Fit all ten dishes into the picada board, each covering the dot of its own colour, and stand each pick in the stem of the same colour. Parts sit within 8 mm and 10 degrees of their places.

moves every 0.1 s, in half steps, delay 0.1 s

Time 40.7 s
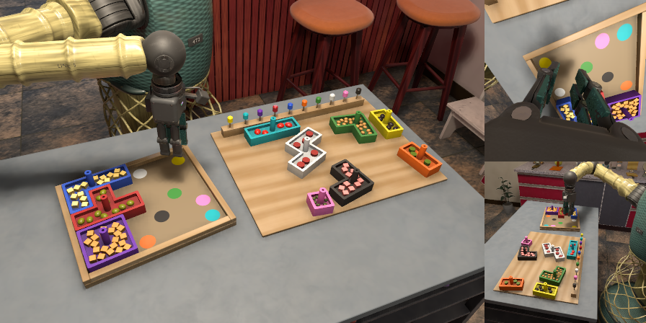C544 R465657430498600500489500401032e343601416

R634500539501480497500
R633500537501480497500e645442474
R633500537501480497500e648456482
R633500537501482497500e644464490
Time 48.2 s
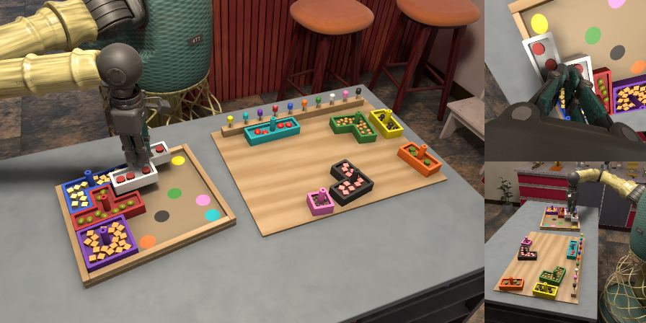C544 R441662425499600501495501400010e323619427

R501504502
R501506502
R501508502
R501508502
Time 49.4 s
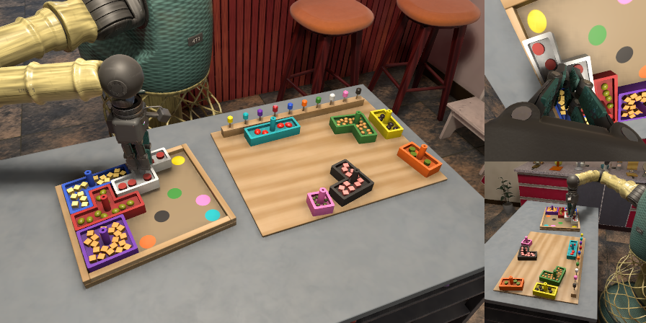C544 R441668425499600502496502400010e322621428

R500506500
R501504502
R501502502
hold
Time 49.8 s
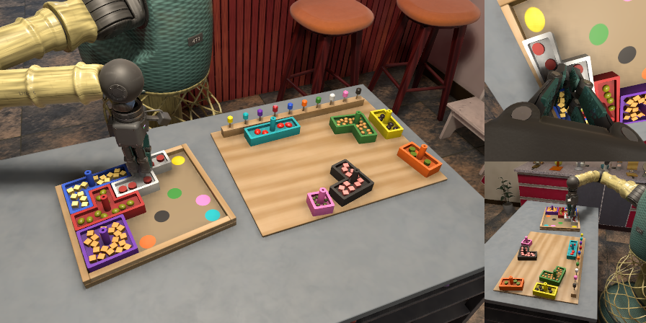C544 R441670425499600502496502400010e322621428

hold
R501496502500500500500 B500500500
hold
hold
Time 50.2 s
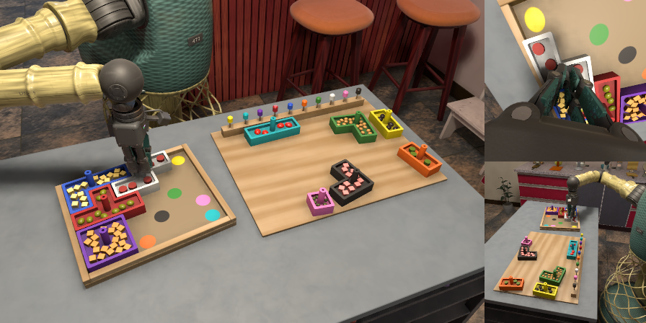C544 R441670425500600502496502400010e321621428

hold
R502500499500500500522
hold
hold
hold
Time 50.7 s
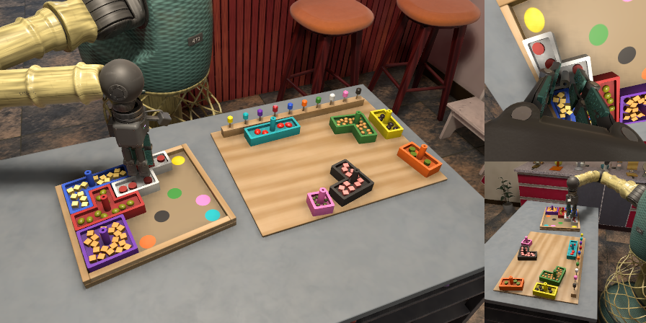C544 R441670425500600502496502400032e322621428

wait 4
R499500503
hold
hold
hold
R500486500
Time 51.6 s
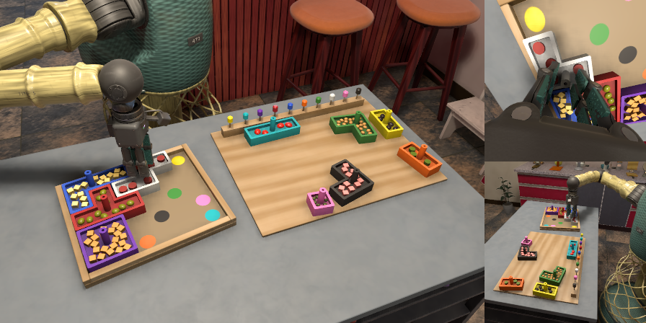C544 R440670425500600502496502400032e321622428

R503472501
R509452505
R517440510501498502500
R535444523501494502500
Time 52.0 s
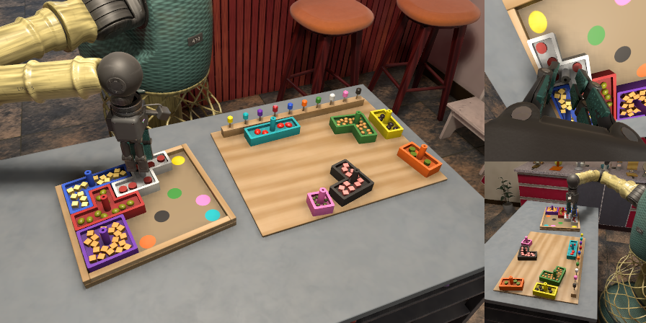C544 R441665425500600502496502400032e322620427

R556456533500490500500
R579474546500484500500
R593490555500480500500
R604498562500476500500
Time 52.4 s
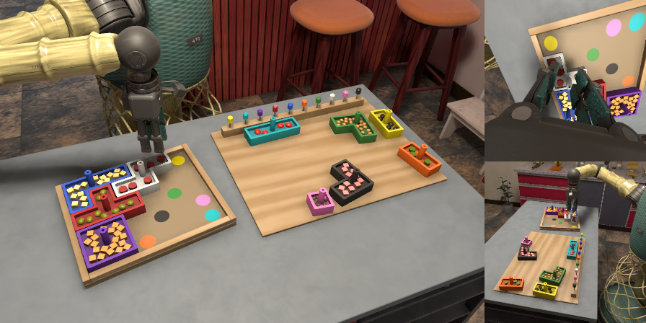C544 R452655431499600502503502400032e334607421

R610500566500474500500e627418458
R613500567499472498500e632426464
R613502567501472497500e638434473
R613500567501472497500e642438482
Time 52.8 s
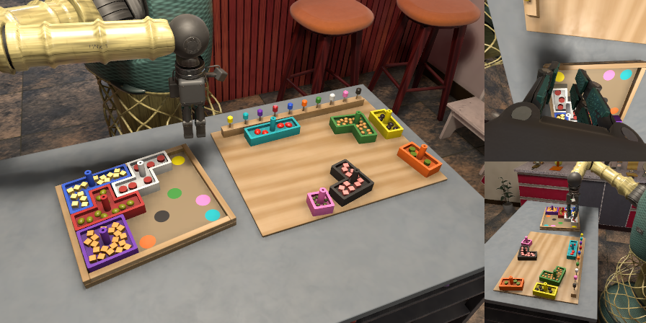C544 R475655445498600501522501402032e361589412

R613500567501472497500e642448489
R613500567501472497500e643456497
R610502566501474497500e641464504
R605504564501478497500e633474509
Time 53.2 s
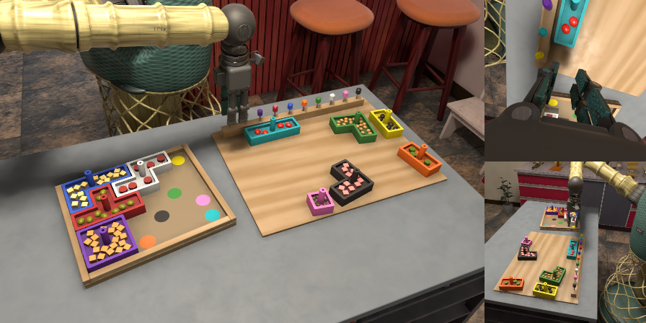C544 R498655459498600501541501409032e392576410

R597510558499480498500e623486511
R577522547499488498500
R554536532501494497500
R530536516
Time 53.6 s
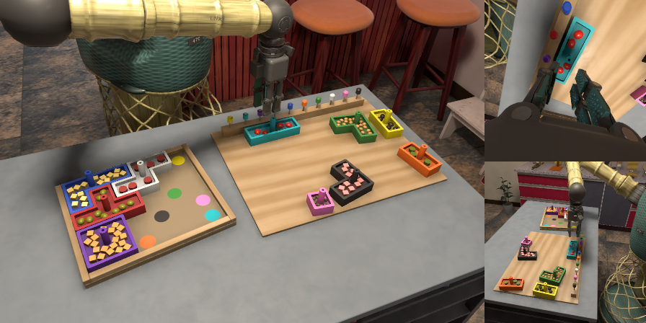C544 R518657471498600500553501415032e419572412

R513530506
R503518501
R500508500
hold
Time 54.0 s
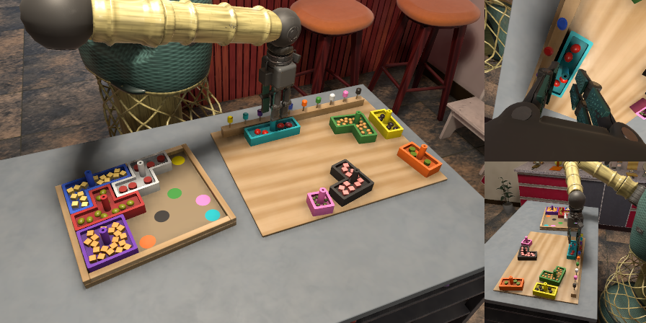C544 R522664473499600500554501416032e425573413

hold
hold
R500512500e503512497
R500524500e506518493
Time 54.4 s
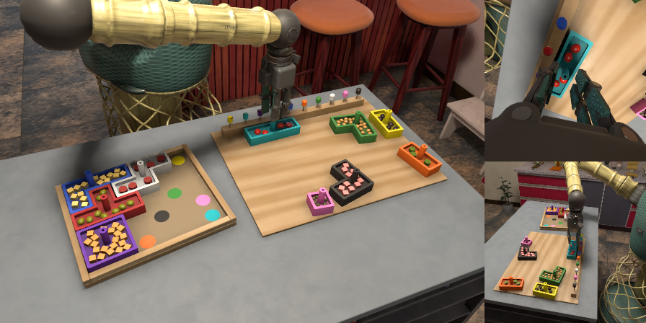C544 R522664473499600500554501416032e425574413

R499534498
R499534498500498500500
R498526501
R501514502
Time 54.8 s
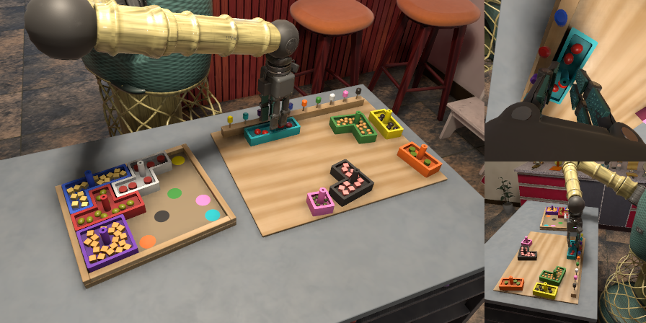C544 R522671473499600501555501416032e426577411

R500504500
hold
hold
hold
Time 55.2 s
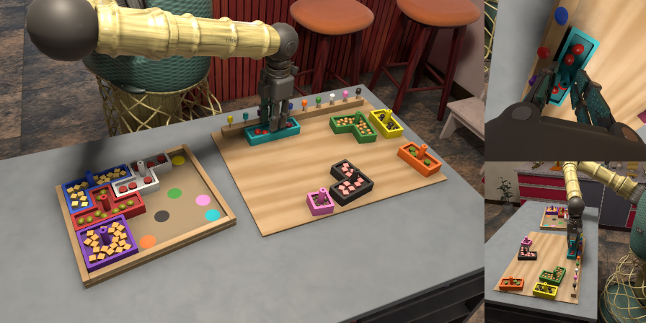C544 R522672473499600501555501416032e426578411

R501500502500500500474
hold
hold
hold
hold
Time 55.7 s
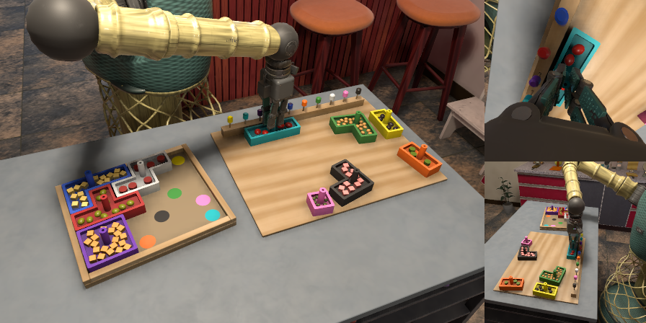C544 R522672473499600501555501416010e426577411

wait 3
R500486500
R499472498e490492502
R493462488e477492501
R483460473e460492497
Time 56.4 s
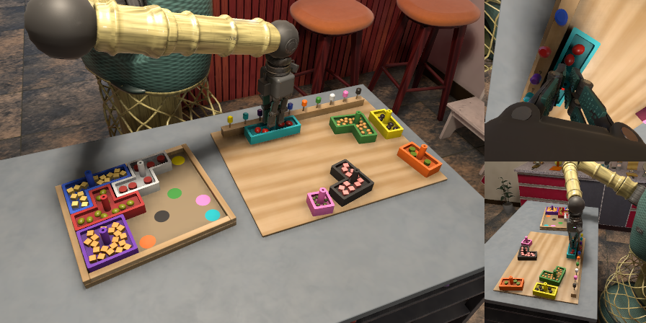C544 R522669473499600501555501416010e425577412

R468460448e434496492
R456468427500498500500e416506488
R444478408500496500500e400520486
R436482394498494501500e390526488
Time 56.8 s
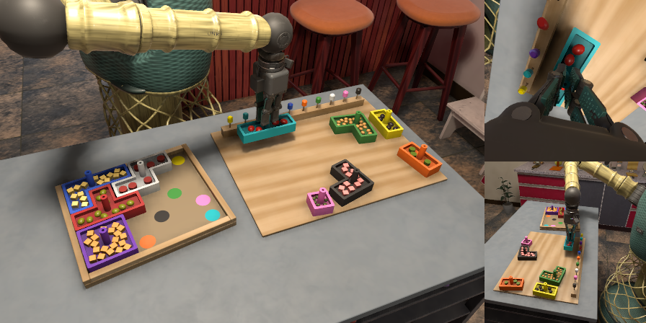C544 R516662463499600501555501417010e412576410

R432488389498494501500e389534491
R431494387498494501500e393536496
R433498387498494501500e399534501
R433498387498494501500e407536505
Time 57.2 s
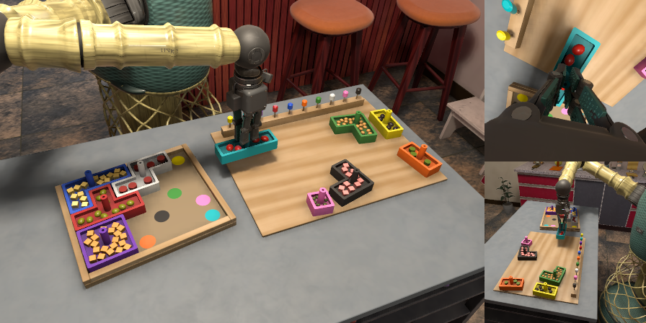C544 R502660439500600501559501419010e388583407

R432498389498494501500e412536507
R432500389498494501500e418536509
R434504389498494501500e425538511
R436508394498494501500
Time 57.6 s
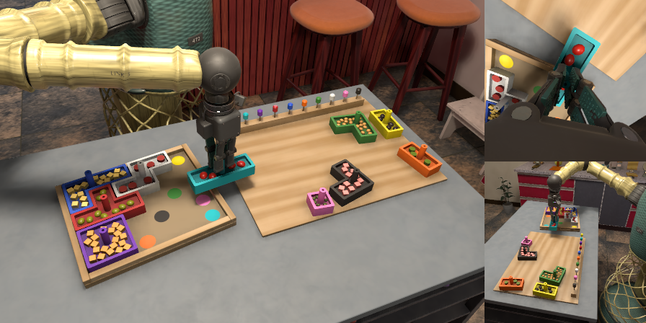C544 R488660415500600501563501422010e369591409

R447512409
R457512429
R473514453
R485514474
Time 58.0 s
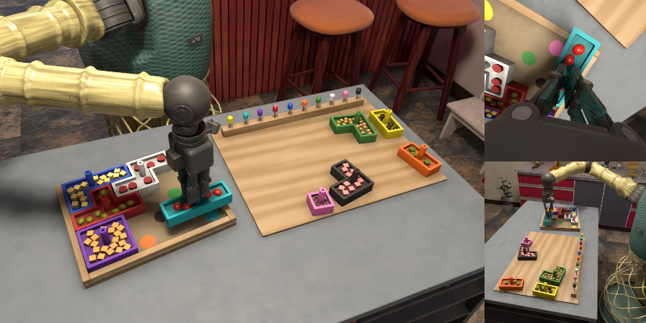C544 R476663395500600501565501424010e357598411

R493510488
hold
R501498502
hold
